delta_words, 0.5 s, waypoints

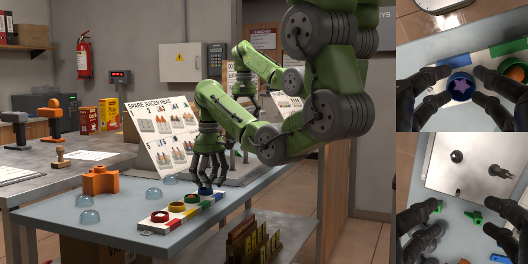R 174 196 1586, 0 100 0, -99 0 15, 53, tips 18 -35 147, 18 35 147, -18 35 146, -18 -35 146. L 28 328 1168, 0 100 0, -73 0 -69, 24, tips 19 20 146, 18 -20 147, -18 -20 147, -18 20 147. Base. Camera 1241, 0 15 99, 100 2 0

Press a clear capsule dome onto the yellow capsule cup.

R right 0 tipaway 0 open 1t500499500i500500500m500500500r500500500 L left 9 up 25 away 2 ccw 1 open 28t500515500i500485500m500485500r500515500 B500500500
